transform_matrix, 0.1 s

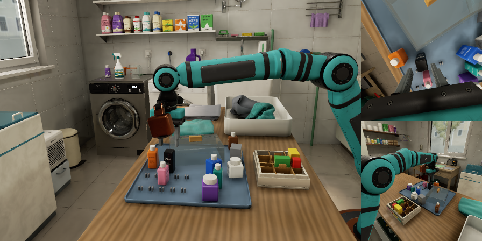R 854 282 935, 0 0 -100, -100 -4 0, 46. Base. Camera 541 1151 1293, 28 -91 -29, -96 -29 -3
matrix: 0.037 -0.999 0.003 0.854 -0.999 -0.037 0.004 0.282 -0.003 -0.003 -1.000 0.935; gripper: 0.046
base: 0.000 0.000 0.000

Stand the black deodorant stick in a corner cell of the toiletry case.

matrix: 0.037 -0.999 0.003 0.854 -0.999 -0.037 0.004 0.282 -0.003 -0.003 -1.000 0.930
